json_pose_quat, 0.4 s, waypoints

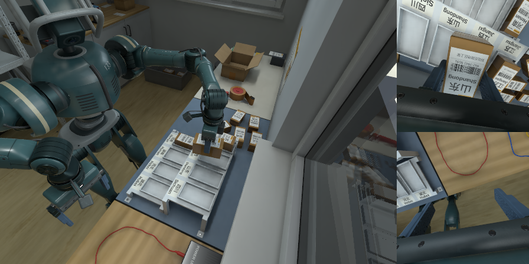R 376 -298 1070, 0 0 -100, 0 -100 0, 110. L 544 93 1040, -1 0 -100, -30 95 0, 55. Base. Camera 737 -373 1617, -32 62 -72, 86 50 5
{"right": {"position": [0.376, -0.298, 1.070], "rotation": [0.000, 1.000, 0.000, 0.000], "gripper": 0.110}, "left": {"position": [0.544, 0.093, 1.040], "rotation": [0.007, 0.153, -0.988, -0.001], "gripper": 0.055}, "base": [0.000, 0.000, 0.000]}

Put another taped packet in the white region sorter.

{"left": {"position": [0.574, 0.042, 1.007], "rotation": [0.001, 0.062, -0.998, 0.000], "gripper": 0.051}}
